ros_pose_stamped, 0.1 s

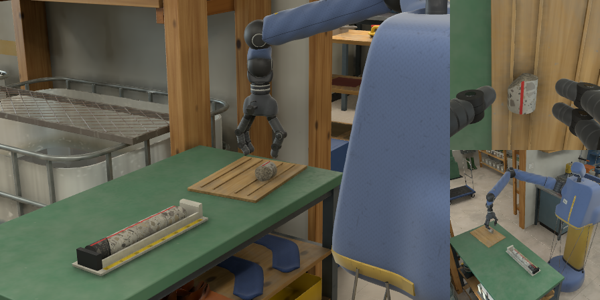R 832 -457 964, -1 1 -100, 98 19 -1, 67, tips 0 -45 176, 15 44 178, -15 44 178. Base. Camera -567 1261 1644, 64 -71 -29, -75 -66 -3
pose: {position: {x: 0.8322, y: -0.4570, z: 0.9639}, orientation: {x: -0.636, y: -0.772, z: 0.000, w: 0.007}}
gripper: {position: 0.0666}
thumb: {thumb_x: 0.0000, thumb_y: -0.0451, thumb_z: 0.1764}
index: {index_x: 0.0152, index_y: 0.0440, index_z: 0.1781}
middle: {middle_x: -0.0152, middle_y: 0.0440, middle_z: 0.1783}
base: {forward: 0.0000, left: 0.0000, turn_left: 0.000}

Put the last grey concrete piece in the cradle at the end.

pose: {position: {x: 0.8336, y: -0.4780, z: 0.9529}, orientation: {x: -0.636, y: -0.772, z: 0.001, w: 0.003}}
gripper: {position: 0.0667}
thumb: {thumb_x: 0.0000, thumb_y: -0.0448, thumb_z: 0.1764}
index: {index_x: 0.0152, index_y: 0.0444, index_z: 0.1781}
middle: {middle_x: -0.0152, middle_y: 0.0444, middle_z: 0.1783}
